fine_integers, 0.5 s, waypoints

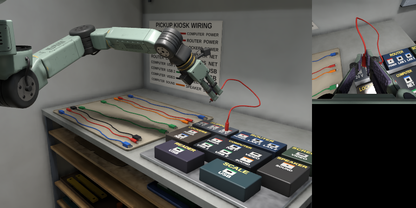R 792 -258 967, 68 -21 -70, -30 -96 0, 11. Base. Camera 6 -833 1207, 64 71 -28, 74 -67 -1
79208,-25766,96698,27650,-4183,11605,1065,0,0,0

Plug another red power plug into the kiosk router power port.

75996,-37404,93707,25726,-401,17711,734,-1,5,-1
